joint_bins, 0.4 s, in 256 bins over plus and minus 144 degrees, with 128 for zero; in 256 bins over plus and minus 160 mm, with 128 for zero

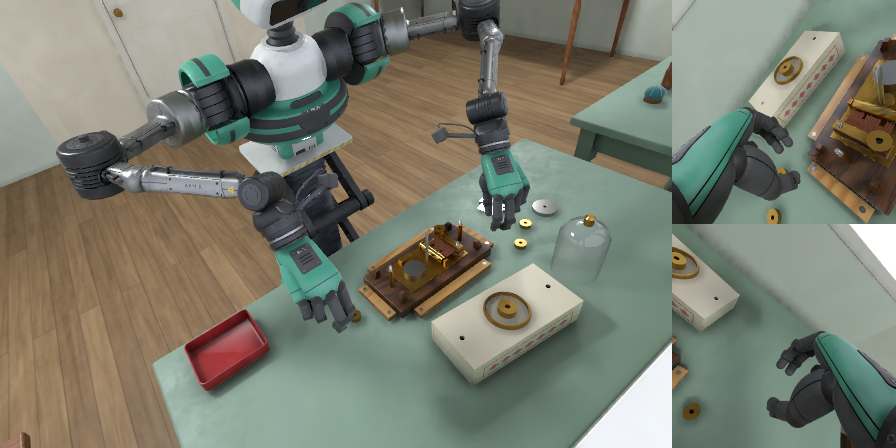R joints 113 64 -105 105 68 -59 49, 577 -270 149, 0 -1 -100, 100 0 0, 38, tips 15 20 124, 23 74 125, 6 73 125, -10 40 66, -21 39 59. L joints 112 50 -114 104 73 -42 36, 567 138 89, 0 1 -100, -89 46 0, 31, tips 15 -23 125, 24 -70 125, 6 -69 125, -10 -40 65, -22 -40 58. Torso joints 220. Base. Camera 966 -426 674, -68 35 -64, 56 81 -16

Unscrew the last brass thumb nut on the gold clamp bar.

128 128 128 128 128 128 128 101 128 128 128 128 128 128 128 128 128 128 128 128 128 128 128 129 127 130 134 133 129 119 82 128 128 128 128 128 128 128 128 128 128 128 128 128 128 128 128 128 128 128
